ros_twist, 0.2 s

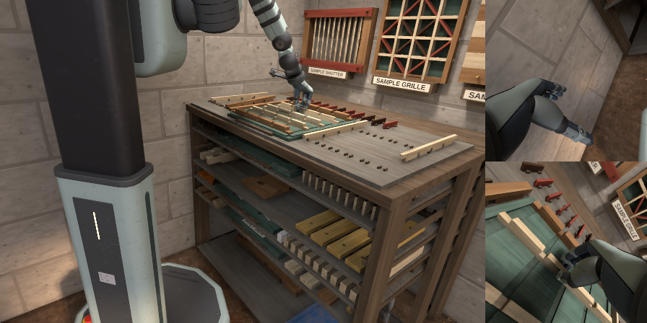R 538 -394 875, -4 3 -100, 75 -66 -5, 5, tips 12 30 104, 19 48 105, 5 49 105, -8 36 47. L 155 258 490, 7 3 -100, -90 -42 -8, 81, tips 13 10 103, 18 -89 104, 3 -89 105, -11 -90 102. Base. Camera -649 -465 1150, 89 22 -40, 25 -97 3

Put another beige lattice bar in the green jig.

right_twist: {linear: {x: -0.007, y: 0.006, z: -0.006}, angular: {x: -0.17, y: -0.18, z: -0.02}}
right_gripper: {position: 0.000}
right_thumb: {thumb_x: 0.000, thumb_y: 0.000, thumb_z: 0.000}
right_index: {index_x: 0.000, index_y: 0.000, index_z: 0.000}
right_middle: {middle_x: 0.000, middle_y: 0.000, middle_z: 0.000}
right_ring: {ring_x: 0.000, ring_y: 0.000, ring_z: 0.000}
left_twist: {linear: {x: 0.000, y: 0.000, z: 0.000}, angular: {x: 0.00, y: 0.00, z: 0.00}}
left_gripper: {position: 0.081}
left_thumb: {thumb_x: 0.000, thumb_y: 0.000, thumb_z: 0.000}
left_index: {index_x: 0.000, index_y: 0.000, index_z: 0.000}
left_middle: {middle_x: 0.000, middle_y: 0.000, middle_z: 0.000}
left_ring: {ring_x: 0.000, ring_y: 0.000, ring_z: 0.000}
cmd_vel: {linear: {x: 0.000, y: 0.000}, angular: {z: 0.00}}
